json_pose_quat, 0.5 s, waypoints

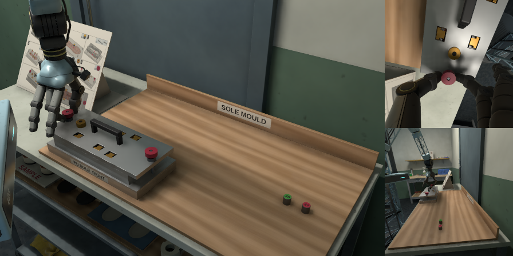R 283 447 115, 0 0 -100, -70 -71 0, 26, tips 0 -27 175, 30 105 172, 0 23 177, -30 105 171. Base. Camera 314 -640 729, 26 79 -55, 95 -32 0
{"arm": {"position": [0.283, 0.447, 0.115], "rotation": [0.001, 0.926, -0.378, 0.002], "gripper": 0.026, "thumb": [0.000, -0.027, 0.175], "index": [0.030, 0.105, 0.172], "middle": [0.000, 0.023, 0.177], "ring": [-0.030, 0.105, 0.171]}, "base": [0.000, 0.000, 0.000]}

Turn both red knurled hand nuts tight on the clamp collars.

{"arm": {"position": [0.282, 0.448, 0.117], "rotation": [0.003, 0.698, -0.716, 0.000], "gripper": 0.012, "thumb": [0.000, -0.003, 0.166], "index": [0.030, 0.098, 0.175], "middle": [0.000, -0.010, 0.162], "ring": [-0.030, 0.094, 0.177]}}
